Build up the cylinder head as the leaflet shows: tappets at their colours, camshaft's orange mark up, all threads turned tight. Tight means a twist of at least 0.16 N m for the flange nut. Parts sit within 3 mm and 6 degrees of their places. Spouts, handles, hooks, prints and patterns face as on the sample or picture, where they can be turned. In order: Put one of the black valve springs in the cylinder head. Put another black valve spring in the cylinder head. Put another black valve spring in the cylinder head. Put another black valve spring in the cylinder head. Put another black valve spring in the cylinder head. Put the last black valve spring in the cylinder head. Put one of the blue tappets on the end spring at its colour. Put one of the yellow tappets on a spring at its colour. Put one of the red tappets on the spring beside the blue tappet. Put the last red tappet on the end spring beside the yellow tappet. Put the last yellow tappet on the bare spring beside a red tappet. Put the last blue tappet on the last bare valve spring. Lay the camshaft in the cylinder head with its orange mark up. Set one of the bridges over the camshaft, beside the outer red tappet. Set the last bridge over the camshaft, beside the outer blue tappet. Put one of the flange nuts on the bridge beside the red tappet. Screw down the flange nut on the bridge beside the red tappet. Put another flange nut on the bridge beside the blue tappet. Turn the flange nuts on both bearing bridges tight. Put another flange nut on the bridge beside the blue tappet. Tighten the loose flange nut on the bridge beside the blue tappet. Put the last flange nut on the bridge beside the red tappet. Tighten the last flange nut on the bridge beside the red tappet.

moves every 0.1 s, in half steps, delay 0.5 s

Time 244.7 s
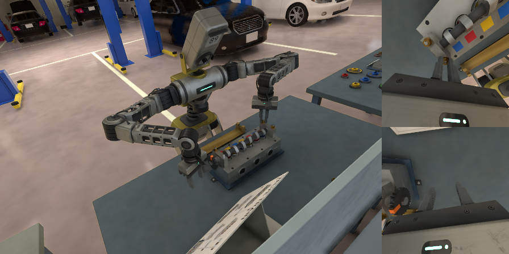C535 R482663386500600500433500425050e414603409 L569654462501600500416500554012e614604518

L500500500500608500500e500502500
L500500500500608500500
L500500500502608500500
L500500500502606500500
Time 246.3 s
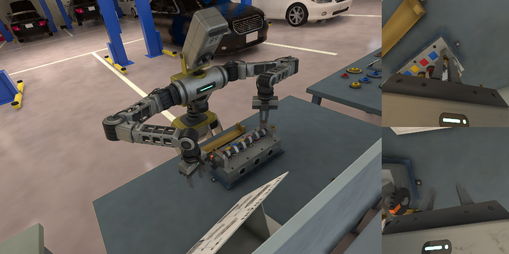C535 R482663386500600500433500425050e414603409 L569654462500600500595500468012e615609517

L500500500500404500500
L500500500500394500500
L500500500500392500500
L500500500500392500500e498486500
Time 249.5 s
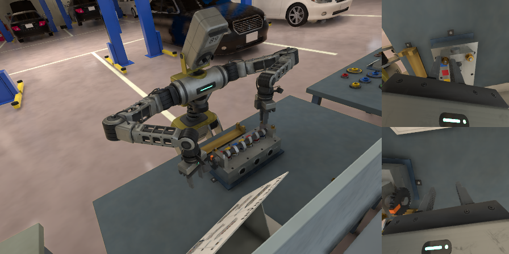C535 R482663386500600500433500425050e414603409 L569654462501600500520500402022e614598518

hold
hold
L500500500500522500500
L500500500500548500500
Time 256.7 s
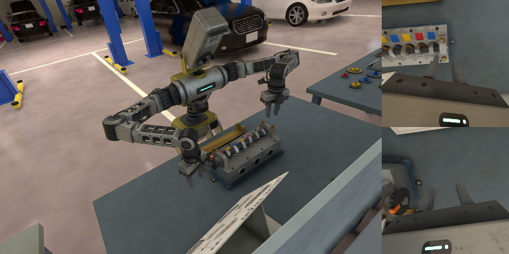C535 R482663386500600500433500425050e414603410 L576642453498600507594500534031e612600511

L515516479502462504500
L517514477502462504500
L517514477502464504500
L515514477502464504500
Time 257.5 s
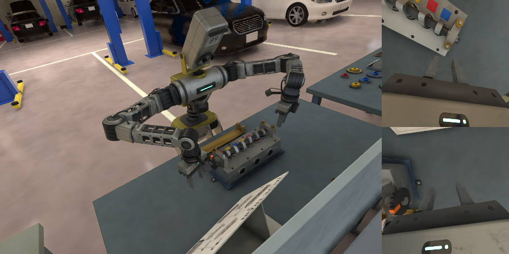C535 R482663386500600500433500425050e414603409 L584649444488599509561500579031e611603507

L517516475500464504500
L517514477500462506500
L517514477500462506500
L517514475500464504500
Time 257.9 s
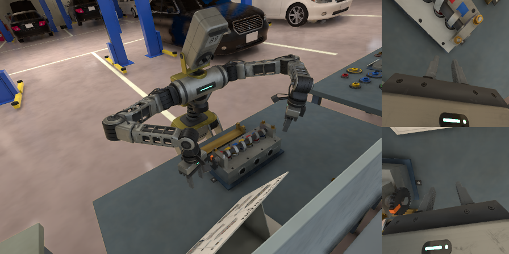C535 R482663386500600500433500425050e414603409 L587652439483598507536500593031e610604505

L517514475500464504500
L517516475498462504500
L517516475498462506500
L517514475498464506500
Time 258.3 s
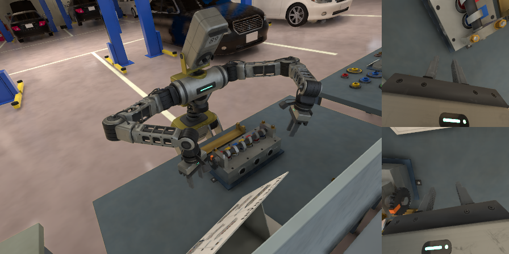C535 R482663386500600500433500425050e414603409 L591655434477597502509500600031e610606504

L517514473498464504500
L517514475498462504500
L519514475496462504500
L521514475496464504500
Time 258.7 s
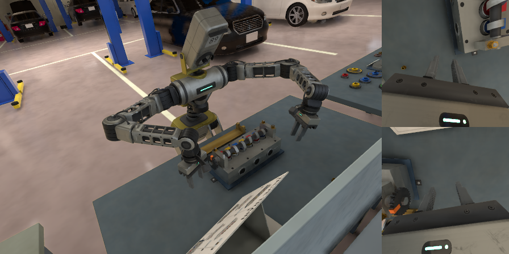C535 R482663386500600500433500425050e414603410 L595659428474596494477500597031e610608503

L521514475496464504500
L519514473496462504500
L519514475496462502500
L519514475496464502500
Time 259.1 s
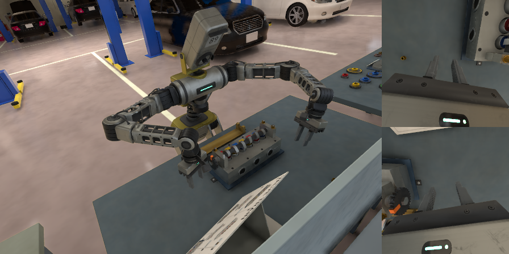C535 R482663386500600500433500425050e414603410 L598661423473595486454500589031e610610502

L521514475496464504500
L521516475496462502500
L521516475496462502500
L519514475494464502500
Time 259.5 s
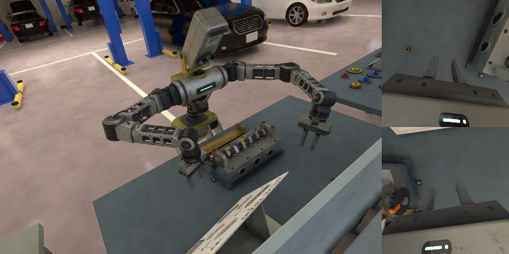C535 R482663386500600500433500425050e414603409 L603665417476594476431500572031e610612502

L521514475494464502500
L521514475496462502500
L521514475496462500500
L523514475494464500500
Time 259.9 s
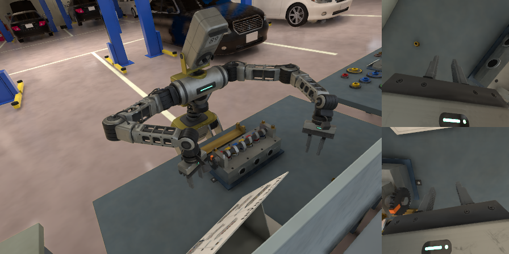C535 R482663386500600500433500425050e414603409 L607668412482593468413500550031e609614501

L523514477494464500500
L521514477494462500500
L521514477494462500500
L523514477494462498500
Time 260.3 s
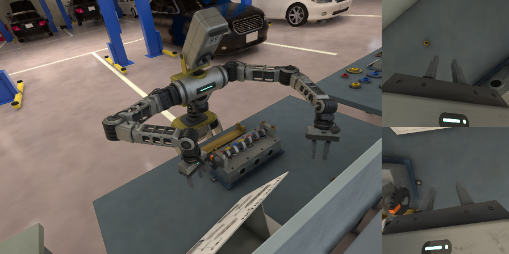C535 R482663386500600500433500425050e414603409 L612671406490591461403500523031e608615499

L523514477496462498500
L523514477496462498500
L523514479496464498500
L521512481494468498500
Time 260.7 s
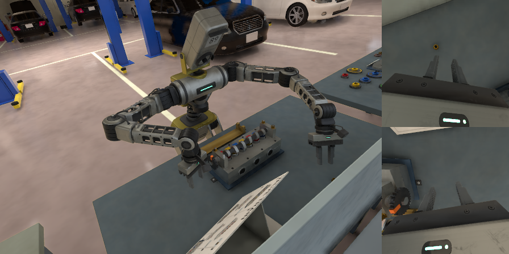C535 R482663386500600500433500425050e414603409 L617674401502590456400500495031e606616496

L517510485496474498500
L512508491498482498500
L506502494498490500500
L502500498500496500500
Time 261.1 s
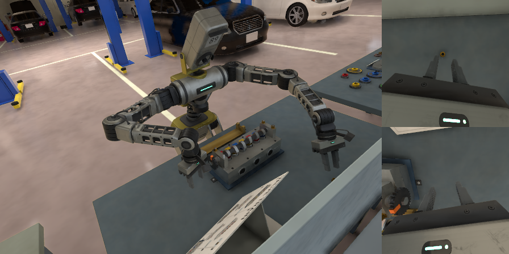C535 R482663386500600500433500425050e414603409 L622677396516588455405500467031e603617491

hold
hold
hold
hold
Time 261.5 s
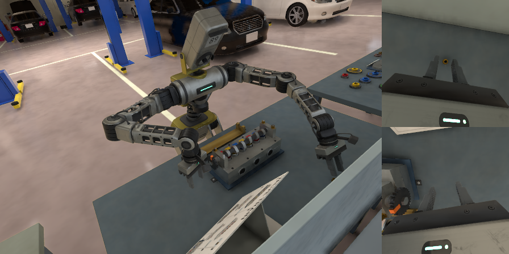C535 R482663386500600500433500425050e414603409 L625679393524587456413500452031e600618487

L498510498
L496520496500502500500
L494530496
L496534498498502500500
L498532498
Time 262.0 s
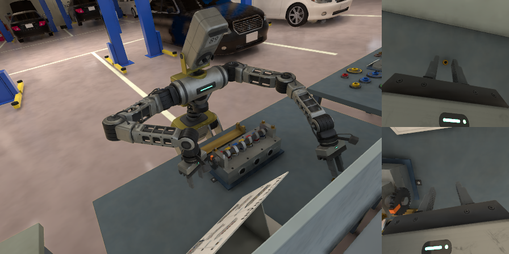C535 R482663386500600500433500425050e414603409 L625679393525587457413500451031e600618487

L500524500
L498512500
hold
hold
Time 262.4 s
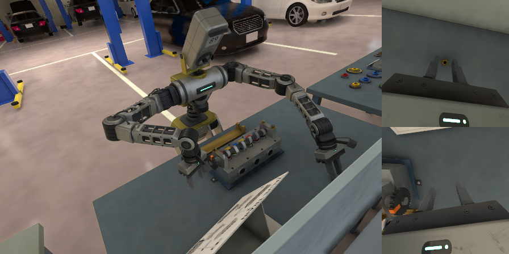C535 R482663386500600500433500425050e414603409 L624685392524586456412500452031e599621486

L500500500500500500469
hold
hold
hold
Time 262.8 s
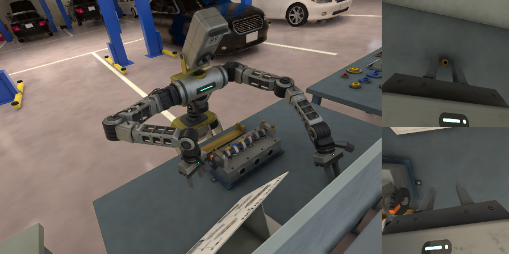C535 R482663386500600500433500425050e414603409 L624688392524586455412500452031e598623486

hold
hold
L500488500
L498474500
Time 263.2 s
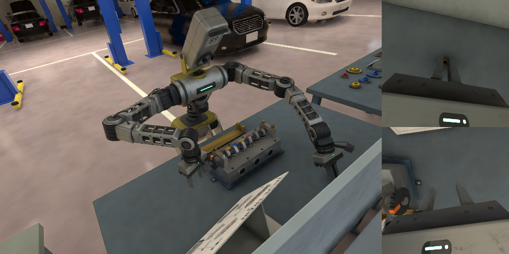C535 R482663386500600500433500425050e414603409 L624688392524586456412500452012e598623486

L484456503500502500500
L464446506502504500500
L438452509502508500500
L416462512500510500500
L407468514500510500500e509462512
L405468515500512500500
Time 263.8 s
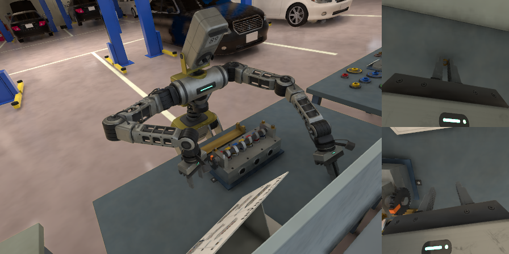C535 R482663386500600500433500425050e414603409 L622683393524586455412500453012e600620487

L403470515502512500500
L403470515500512502500
L403470515500512502500
L403470515500512500500
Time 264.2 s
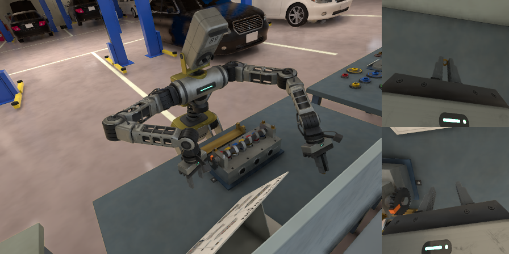C535 R482663386500600500433500425050e414603409 L606674395521586454409500458012e603611490

L402468513500512500500
L403470515502510500500
L403470515502510500500
L403470515500512500500
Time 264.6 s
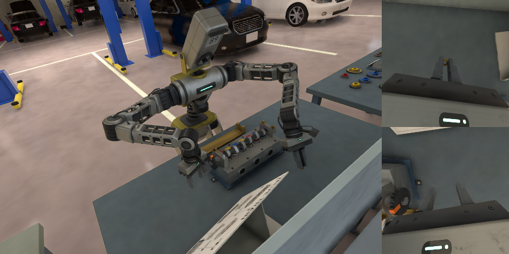C535 R482663386500600500433500425050e414603410 L585667398517586452406500467012e602606490

L403470515500512502500e469472475
L403470515500512502500
L403468515500512500500
L405468515500512500500
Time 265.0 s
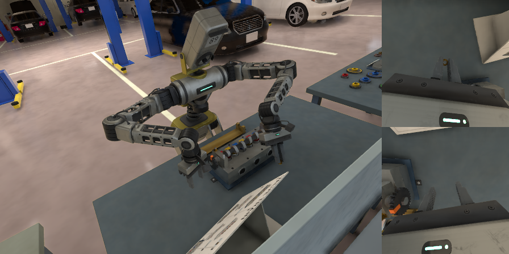C535 R482663386500600500433500425050e414603410 L563660401513586452403501475012e598601486

L405470515500512500500
L405470515500512500500
L413472514500510500500
L424476512500508500500
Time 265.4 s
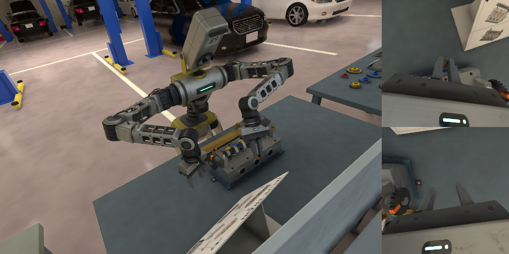C535 R482663386500600500433500425050e414604410 L542653404508586450401500483012e590596480

L446484507500506500500
L468490504500504502500
L486496503500502502500
L496498502
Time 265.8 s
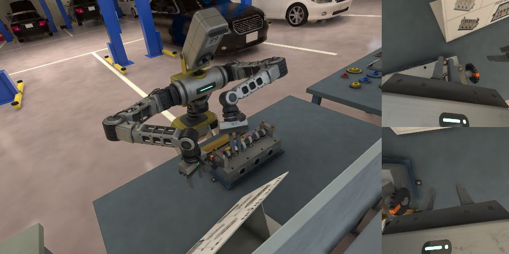C535 R482663386500600500433500425050e414603410 L522647407505586450400501492012e580592474

hold
hold
hold
L500508498
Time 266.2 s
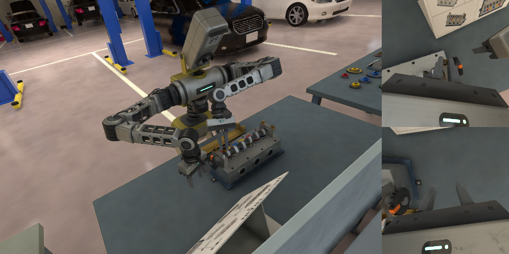C535 R482663386500600500433500425050e414604410 L513644408502586450400500495012e575590471

L500514498
L500520500
L500524500
L500524500
L500522500
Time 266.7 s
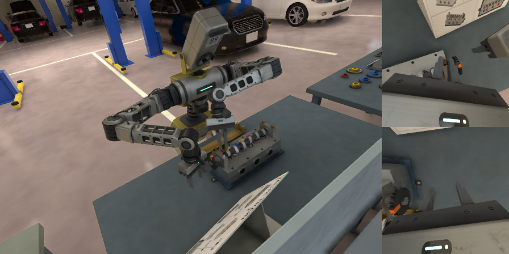C535 R482663386500600500433500425050e414604410 L513645408503587450400500495012e575591471

L500518500
L500516500
hold
hold
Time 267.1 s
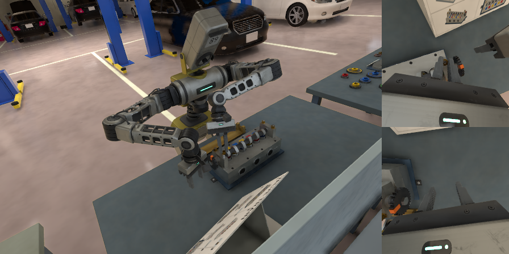C535 R482663386500600500433500425050e414604410 L513650408502586450400500495012e575593471

hold
L500500500
hold
hold
